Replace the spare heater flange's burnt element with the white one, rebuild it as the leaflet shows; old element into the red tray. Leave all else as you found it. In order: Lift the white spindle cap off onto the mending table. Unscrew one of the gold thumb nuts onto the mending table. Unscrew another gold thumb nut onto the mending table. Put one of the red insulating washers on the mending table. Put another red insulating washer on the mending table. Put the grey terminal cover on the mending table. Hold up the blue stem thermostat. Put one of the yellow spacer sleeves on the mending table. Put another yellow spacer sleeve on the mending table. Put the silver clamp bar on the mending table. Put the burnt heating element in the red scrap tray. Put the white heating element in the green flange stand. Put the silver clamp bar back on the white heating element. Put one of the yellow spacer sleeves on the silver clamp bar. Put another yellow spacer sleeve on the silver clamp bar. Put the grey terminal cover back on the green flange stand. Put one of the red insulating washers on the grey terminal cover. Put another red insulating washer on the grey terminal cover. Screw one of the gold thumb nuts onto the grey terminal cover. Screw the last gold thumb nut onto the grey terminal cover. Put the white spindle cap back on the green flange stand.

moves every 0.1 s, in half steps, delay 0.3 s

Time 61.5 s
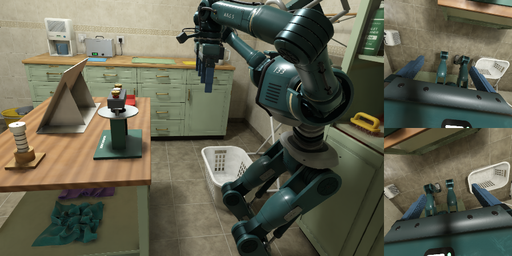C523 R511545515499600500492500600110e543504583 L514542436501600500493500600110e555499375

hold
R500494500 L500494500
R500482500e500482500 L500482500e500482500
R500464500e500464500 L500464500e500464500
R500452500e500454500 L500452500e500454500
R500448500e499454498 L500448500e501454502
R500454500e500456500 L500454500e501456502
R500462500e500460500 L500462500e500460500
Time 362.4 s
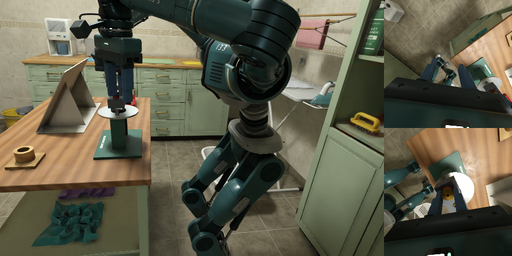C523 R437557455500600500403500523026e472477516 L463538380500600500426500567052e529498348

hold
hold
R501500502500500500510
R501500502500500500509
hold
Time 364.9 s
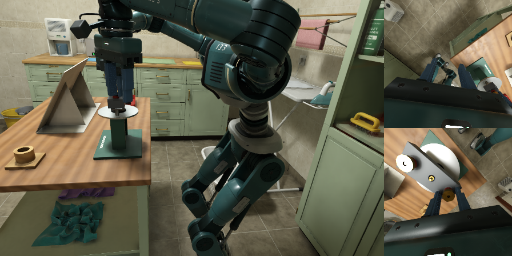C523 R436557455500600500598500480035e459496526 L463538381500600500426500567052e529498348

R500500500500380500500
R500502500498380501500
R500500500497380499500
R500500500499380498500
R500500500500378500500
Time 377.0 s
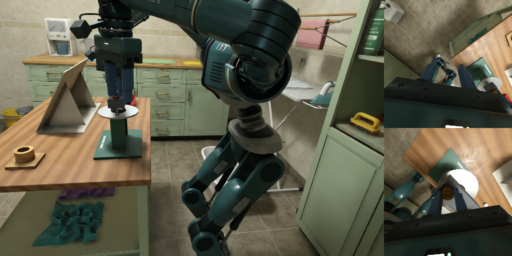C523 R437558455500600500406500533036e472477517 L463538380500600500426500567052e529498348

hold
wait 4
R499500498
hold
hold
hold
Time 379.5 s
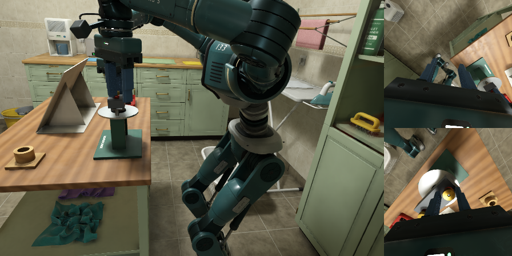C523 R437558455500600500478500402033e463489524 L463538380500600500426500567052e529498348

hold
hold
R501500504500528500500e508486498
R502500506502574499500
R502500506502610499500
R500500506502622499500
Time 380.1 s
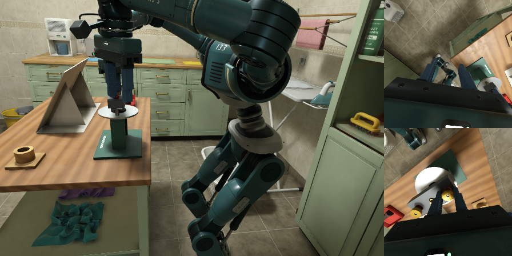C523 R436558454500600500482500402026e463488523 L463538380500600500426500567052e529498348

R502500506502620499500
R503500503502622499500
R503500503502622499500
R503500501502622499500
R503500501502596499500
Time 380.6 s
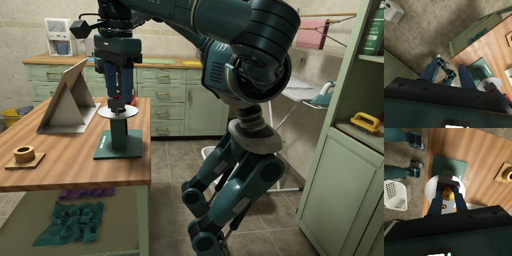C523 R436558455500600499409499459028e468482520 L463538380500600500426500567052e529498348

R502500499502548499500
hold
R500500500
hold
R500500500497504499515
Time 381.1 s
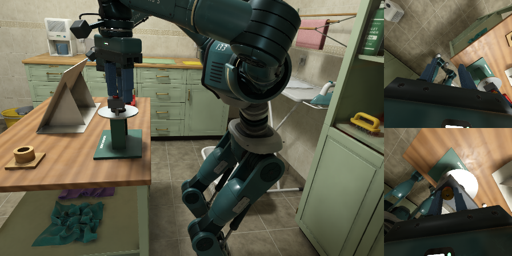C523 R437558455500600501405500532026e471478517 L463538380500600500426500567052e529498348

hold
R500500500500502500500
hold
hold
hold
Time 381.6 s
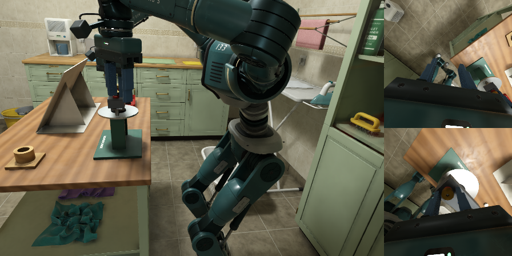C523 R437558455500600500406500533041e471478517 L463538381500600500426500567052e529498348

R500484500
R499466503500498500500
R495448512500482500497
R491440526500464500500
R483444552500448500500
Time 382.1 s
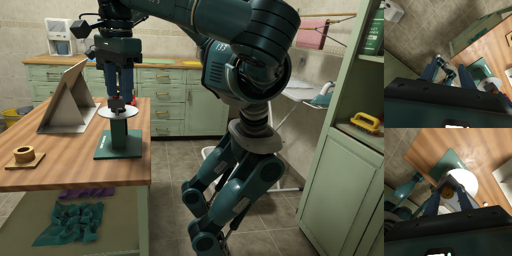C523 R437554455500600500406500533041e472477517 L463538380500600500426500567052e529498348

R478464574499436498500e497496568
R472484584499428498500e493506576
R472500584500424500500e490516575
R475510579500422500500e490522573
R477516572500422500500e492526566
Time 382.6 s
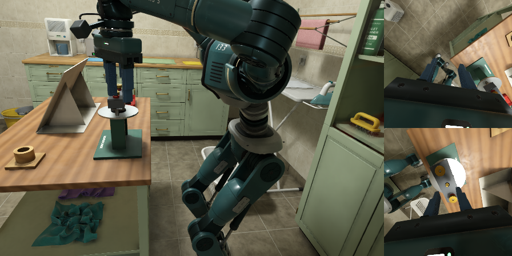C523 R432543470500600500401500483038e472475533 L463538381500600500426500567052e529498348

R478520570500420500500e492530561
R480524567500422500500e493532557
R479528566500422500500e494532554
R480528563500422500500e497532549
R482530560500420500500e497534543
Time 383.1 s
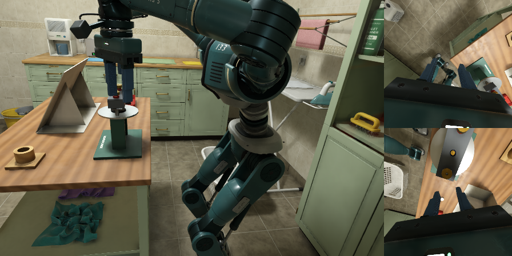C523 R425547490500600500438500421038e469482551 L463538380500600500426500567052e529498348

R481534559499420498500e501534544
R482536556500422500500
R482538556500422500500
R484540554500422500500
R484544554498422501500
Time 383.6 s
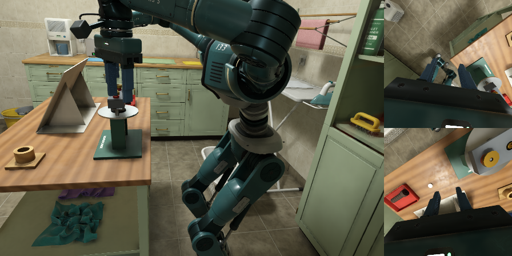C523 R420556507500600500508500400038e469492563 L463538380500600500426500567052e529498348

R483548552498422501500
R483552552500420500500e504532526
R485558551500422500500e502530520
R486564549500422500500
R486574547500420500500
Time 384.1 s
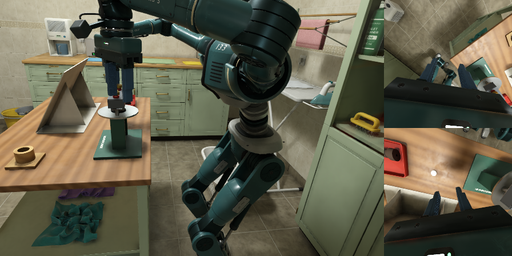C523 R415568521500600500572500431038e470502572 L463538381500600500426500567052e529498348

R486580542498422501500
R489586533498428501500
R493588523500436500500
R496570514500454500500
R500546506500474500500
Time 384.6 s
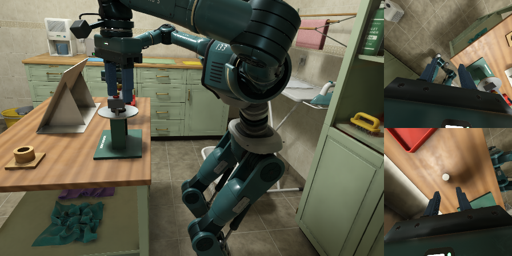C523 R411589533500600500600500495038e469513576 L463538381500600500426500567052e529498348

R501520502501488502500
hold
hold
R500500500
hold
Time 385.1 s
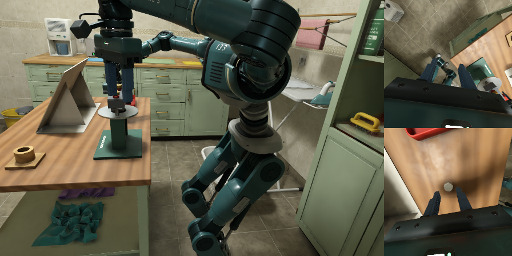C523 R411600535500600500598500520038e468518575 L463538380500600500426500567052e529498348

hold
R500514500
R502532499e493508492
R502548499
R502554499
R500544500
R500528500
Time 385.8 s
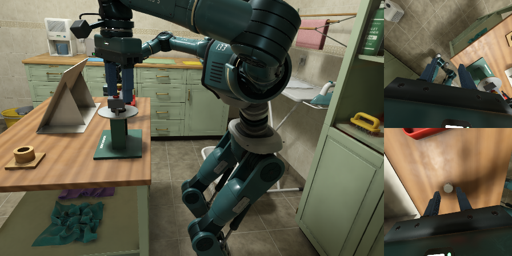C523 R411605535500600500598500519038e467520574 L463538380500600500426500567052e529498348

R500512500
hold
R500504500499500498500
R500504500499500498462
hold
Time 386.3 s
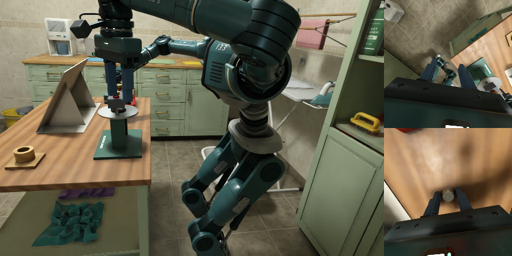C523 R411612535499600500598501519038e466523573 L463538380500600500426500567052e529498348

R503504501
hold
hold
hold
hold
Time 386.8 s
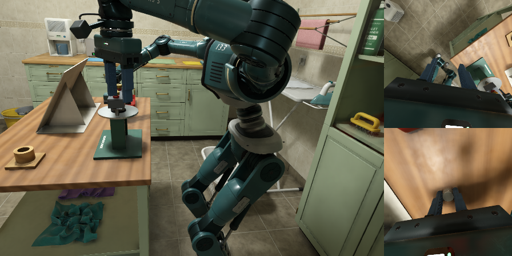C523 R411612535499600500598501519025e466524573 L463538380500600500426500567052e529498348

hold
R504490501
R504472501
R501440496
R501416491
R505402482
R510402472e506452500
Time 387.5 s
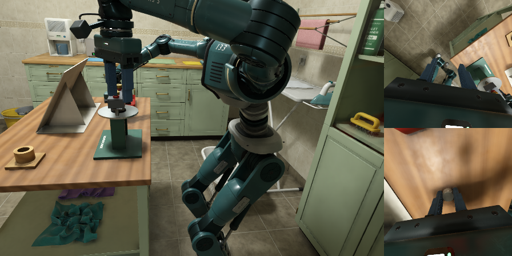C523 R411608535500600500598500519025e467521574 L463538381500600500426500567052e529498348

R512404458e504450492
R515412449
R518416440
R521424434
R523428428
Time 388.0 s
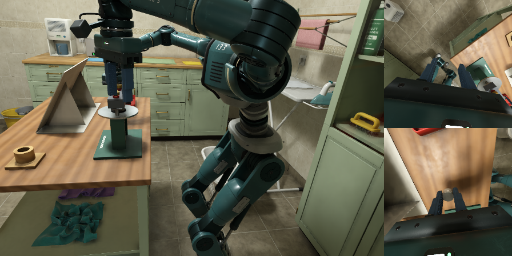C523 R414583527500600500598500519025e469509574 L463538380500600500426500567052e529498348

R526434423
R526438418e487462454
R528444416e487462447
R529452413e489468445
R530456411e487472441
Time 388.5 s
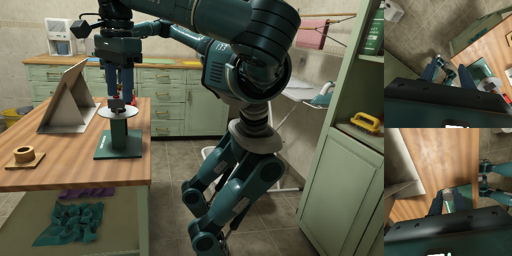C523 R420563508500600500598500519025e467499565 L463538380500600500426500567052e529498348

R530460409e488474435
R531466406
R531476406
R528486416
R518500440
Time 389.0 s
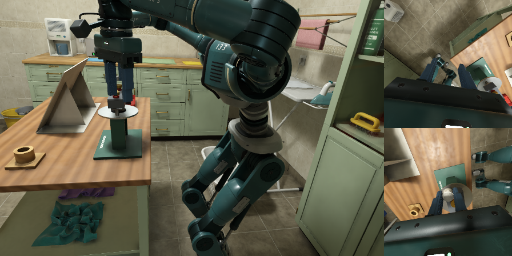C523 R429550484500600500598500519025e463491548 L463538381500600500426500567052e529498348

R512508465
R504508486
hold
R500500500
hold
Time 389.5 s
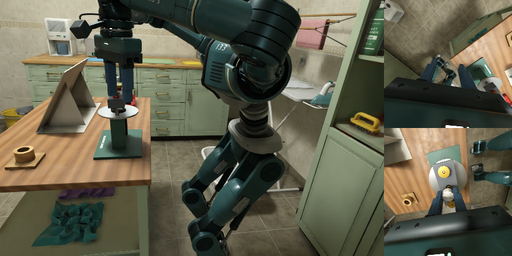C523 R434549467500600500598500519025e462491537 L463538380500600500426500567052e529498348

hold
R500500500
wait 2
R500510500
R500520500
R500530500
R501532502
R501528502
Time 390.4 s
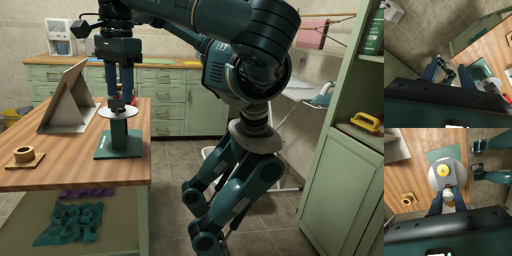C523 R434550467500600500598500519025e461491537 L463538380500600500426500567052e529498348

R500520500
R500510500
hold
hold
R500506500
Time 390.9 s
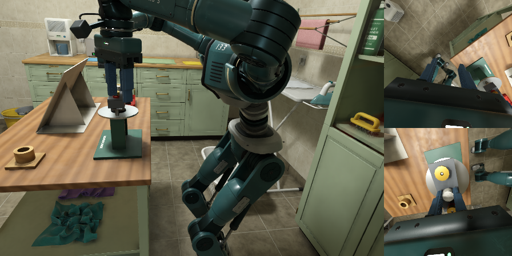C523 R434557467500600500598500519025e460494537 L463538380500600500426500567052e529498348

R500512500e501498497
R500516500
R500514500
R500516500
R500514500
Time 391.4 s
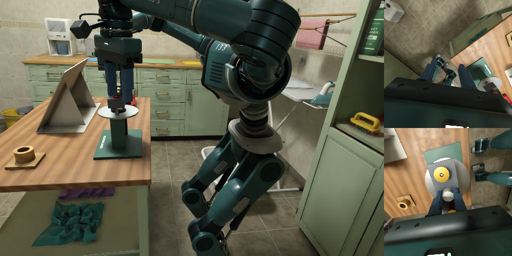C523 R434559467500600500598500519025e461494537 L463538380500600500426500567052e529498348

R500506500
R500498500
R500490500
R500484500
R502488499
hold
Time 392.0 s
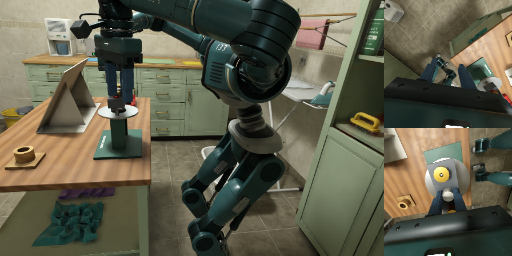C523 R434559467500600500598500519025e461494537 L463539380500600500426500567052e529498348

hold
R500494500
hold
R500498500
R500504500
R500508500
R500512500500500500514
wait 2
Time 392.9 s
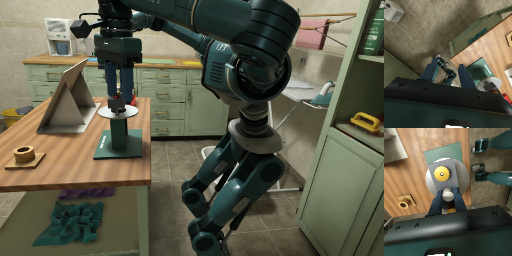C523 R434558467500600500598500519025e461494537 L463538380500600500426500567052e529498348

hold
hold
hold
R500488500
R503470501500500500521
R504446507
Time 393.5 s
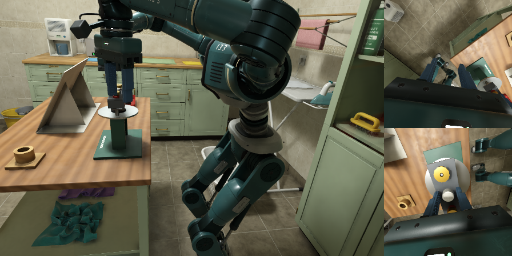C523 R434559467500600500598500519039e460494537 L463538380500600500426500567052e529498348

R509426514
R520422531
R533426550
R542440566e534466567
R548452573
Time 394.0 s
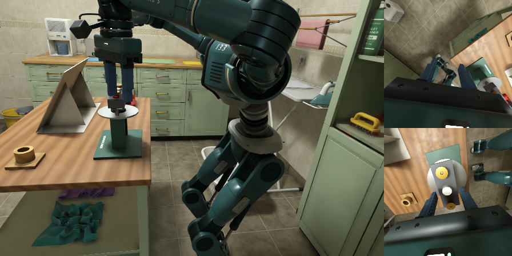C523 R436546469500600499598500519060e464488541 L463538380500600500426500567052e529498348

R552464578
R553474582
R554482584
R557486585
R555492581
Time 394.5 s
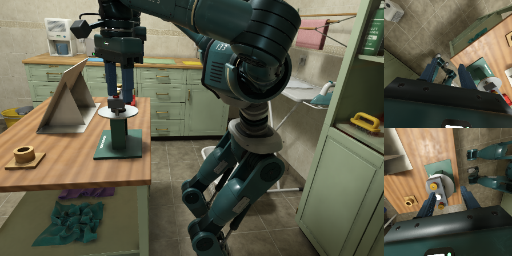C523 R448532488499600499598501519060e474483562 L463538380500600500426500567052e529498348

R548500573e547518567
R534506554
R523508533
R511506513
hold
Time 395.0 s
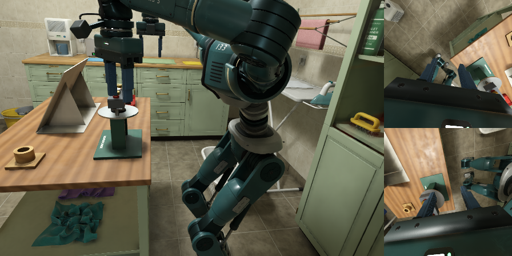C523 R462530509499600499598501519060e485488581 L463538381500600500426500567052e529498348

hold
hold
hold
hold
hold
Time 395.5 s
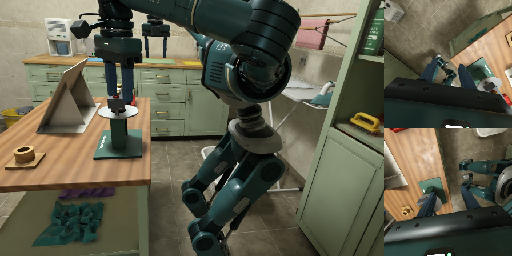C523 R464531512500600500598500519060e486489583 L463538380500600500426500567052e529498348

hold
hold
hold
hold
hold
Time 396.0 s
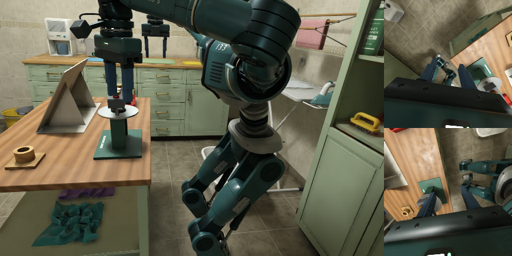C523 R464531512500600500598500519060e486489583 L463538380500600500426500567052e529498348

done
